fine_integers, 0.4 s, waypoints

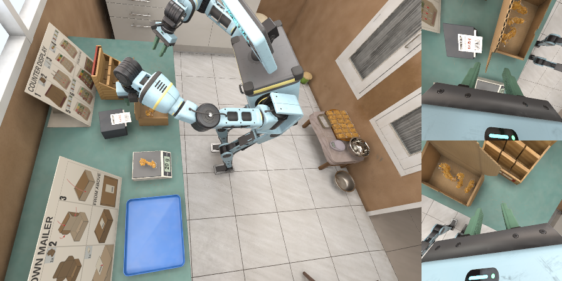R 566 -188 238, 39 10 -92, 65 -74 19, 41. L 665 139 236, 2 -15 -99, -100 -7 -1, 50. Base. Camera 553 722 987, -22 -44 -87, -97 13 18
56635,-18844,23753,28144,11167,6295,4121,66516,13932,23570,22185,-20785,1780,5015,0,0,0

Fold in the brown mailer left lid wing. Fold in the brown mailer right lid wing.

62604,-16287,23958,25755,17787,3425,4121,67656,14103,23519,21704,-21690,1003,4565,0,-1,0
